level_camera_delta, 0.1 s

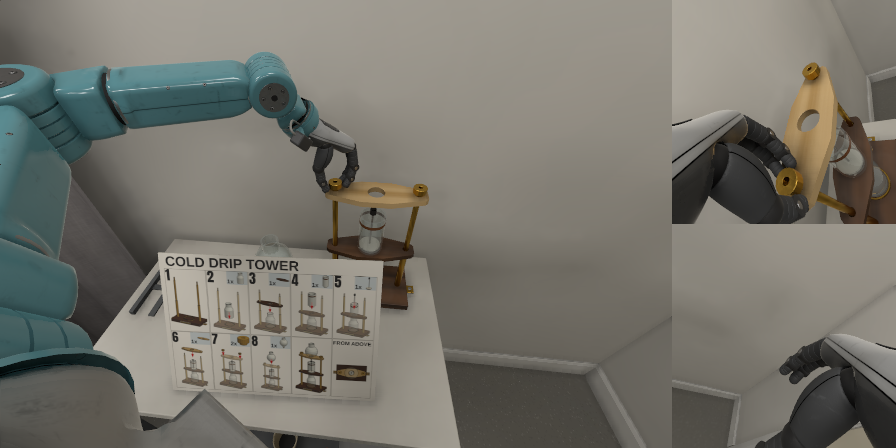R 706 255 107, 0 100 0, 55 0 84, 86, tips 15 -4 124, 24 97 126, 6 97 125. L -1 313 471, -1 100 0, -82 -1 -57, 28, tips 14 -25 124, 23 -68 125, 6 -68 125. Base. Head 33 42. Camera 652, 0 67 74, 100 0 0

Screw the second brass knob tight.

R500500500500500500501t500499500i500501500m500500500 L500500500500452499501t500500500i500499501m501499501 B500500500 E499500
